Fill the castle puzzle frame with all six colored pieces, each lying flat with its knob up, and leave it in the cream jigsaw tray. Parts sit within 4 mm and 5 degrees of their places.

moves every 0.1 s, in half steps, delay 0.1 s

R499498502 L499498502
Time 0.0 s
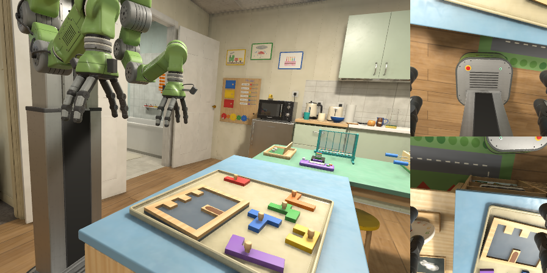C509 R435514391500600500537500593126t518426647i518574647m482574647r482426647e378477436 L471524466500600500463500407126t518574647i518426647m482426647r482574647e420477522

B500500502
B501500509
B502499518
L499500502 B502499528
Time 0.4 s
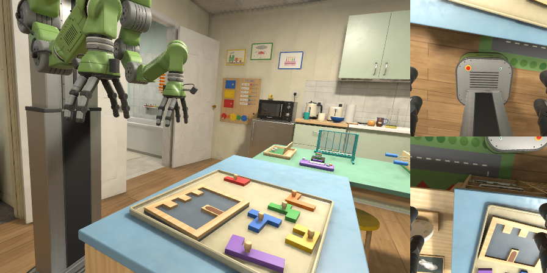C509 R436514392500600500536500593126t518426647i518574647m482574647r482426647e378477436 L471524468500600500464500407126t518574647i518426647m482426647r482574647e420477522

R499500502 B503498537
B504498546
B505498553
B505498560
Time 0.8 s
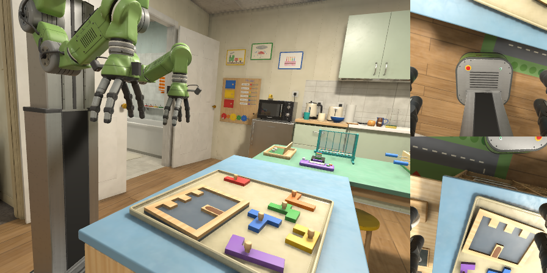C509 R448514398500600500525500597126t518426647i518574647m482574647r482426647e385477436 L474524478500600500475500403126t518574647i518426647m482426647r482574647e417477525

B505497567
B506497573
B507497577
B507497580
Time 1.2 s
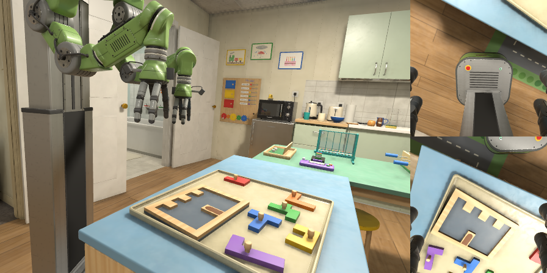C509 R467514413500600500505500600126t518426647i518574647m482574647r482426647e397477436 L477524495500600500495500400126t518574647i518426647m482426647r482574647e411477531

B507497583
B507497585
B507497585
B507497584
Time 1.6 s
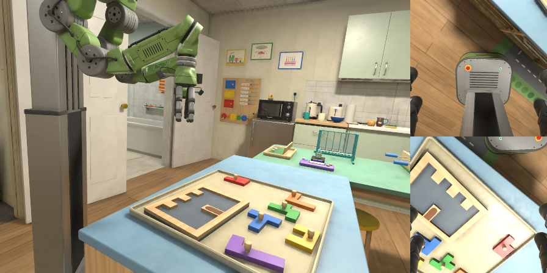C509 R486514435500600500481500598126t518426647i518574647m482574647r482426647e412477441 L475524517500600500519500402126t518574647i518426647m482426647r482574647e403477536

B507497582
B507497579
B507497576
B506497571
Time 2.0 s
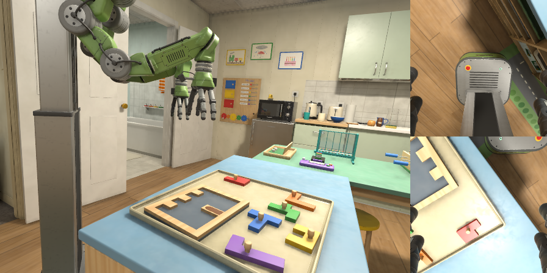C509 R498514460500600500458500591126t518426647i518574647m482574647r482426647e425477448 L468524538500600500542500409126t518574647i518426647m482426647r482574647e394477538

B505497565
B505497559
B504498551
B503498543
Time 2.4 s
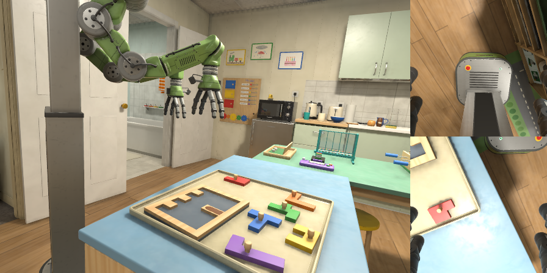C509 R503514481500600500442500581126t518426647i518574647m482574647r482426647e434477456 L460524552500600500558500419126t518574647i518426647m482426647r482574647e386477539

B503499534
B503499525
B502499516
hold
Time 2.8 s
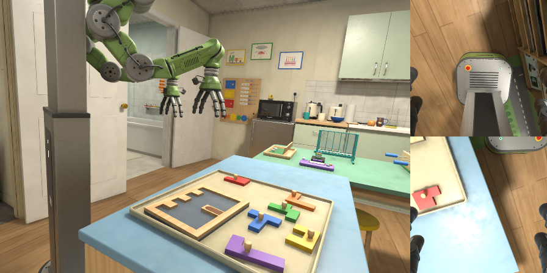C509 R504514492500600500435500576126t518426647i518574647m482574647r482426647e438477462 L454524558500600500565500424126t518574647i518426647m482426647r482574647e382477539

hold
hold
hold
hold
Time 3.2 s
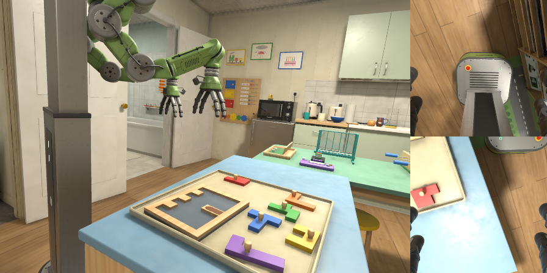C509 R505514492500600500434500575126t518426647i518574647m482574647r482426647e439477462 L454524559500600500566500425126t518574647i518426647m482426647r482574647e381477539

hold
hold
R498504499e500506500 L498504499e500506500
R498516499e500516500 L498516499e500516500
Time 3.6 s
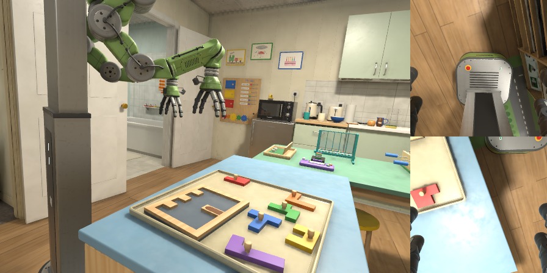C509 R505514492500600500434500575126t518426647i518574647m482574647r482426647e439477462 L454524559500600500566500425126t518574647i518426647m482426647r482574647e382477539

R497528498e500528500 L497528498e500530500
R498538499e500540500 L498538499e500540500
R497548500e500548500 L498548499e500546500
R497556500e498554499 L497556500e498550499
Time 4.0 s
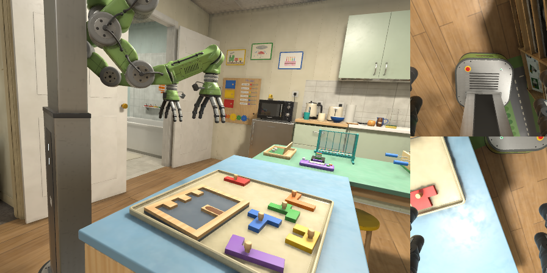C509 R505521492500600500434500575126t518426647i518574647m482574647r482426647e439483462 L454531559500600500566500425126t518574647i518426647m482426647r482574647e381483539

R498554499e498554499 L497554500e498552499
R498546499e500548500 L498546499e500548500
R498540499e500544500 L498542499e500544500
R498542499e500544500 L498542499e500544500
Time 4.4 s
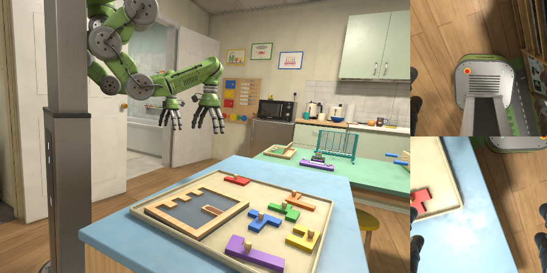C509 R504533492500600500434500575126t518426647i518574647m482574647r482426647e438494462 L454542559500600500566500425126t518574647i518426647m482426647r482574647e381493539

R498542499e500544500 L497544500e500544500
R498544499e500544500 L497544500e500544500
R498542499e500544500 L498542499e500544500
R497542500e500544500 L498542499e500544500
